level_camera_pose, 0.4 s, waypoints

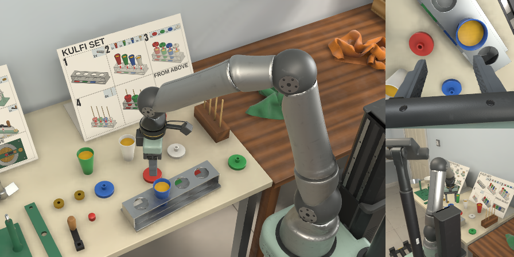R -64 1154 985, 0 100 0, -1 0 -100, 61. Base. Camera 1299, 3 72 69, 100 -4 0
R484789496500600500499500400061 B500500500

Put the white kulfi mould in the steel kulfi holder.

R462797529500600500499500400072
